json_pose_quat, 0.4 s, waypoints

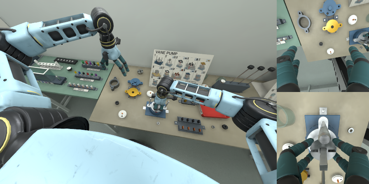R 419 4 869, 0 0 -100, -98 -22 0, 39, tips 19 -27 130, 19 29 131, -19 28 130, -19 -27 131. L 432 287 1090, 0 0 -100, 0 -100 0, 112, tips 19 66 131, 19 -66 131, -19 -66 131, -19 66 131. Base. Head 21 57. Camera 119 27 1447, 51 20 -84, 37 -93 0
{"right": {"position": [0.419, 0.004, 0.869], "rotation": [0.000, -0.779, 0.626, 0.001], "gripper": 0.039, "thumb": [0.019, -0.027, 0.130], "index": [0.019, 0.029, 0.131], "middle": [-0.019, 0.028, 0.130], "ring": [-0.019, -0.027, 0.131]}, "left": {"position": [0.432, 0.287, 1.090], "rotation": [0.000, 1.000, 0.000, -0.001], "gripper": 0.112, "thumb": [0.019, 0.066, 0.131], "index": [0.019, -0.066, 0.131], "middle": [-0.019, -0.066, 0.131], "ring": [-0.019, 0.066, 0.131]}, "base": [0.000, 0.000, 0.000], "head": [0.375, 0.991]}

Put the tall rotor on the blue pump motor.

{"right": {"position": [0.419, 0.005, 0.869], "rotation": [-0.001, -0.779, 0.627, 0.002], "gripper": 0.044, "thumb": [0.019, -0.031, 0.130], "index": [0.019, 0.032, 0.131], "middle": [-0.019, 0.032, 0.131], "ring": [-0.019, -0.030, 0.131]}, "left": {"position": [0.443, 0.303, 1.058], "rotation": [0.000, 1.000, -0.011, -0.001], "gripper": 0.103, "thumb": [0.019, 0.058, 0.131], "index": [0.019, -0.059, 0.131], "middle": [-0.019, -0.059, 0.131], "ring": [-0.019, 0.059, 0.131]}}
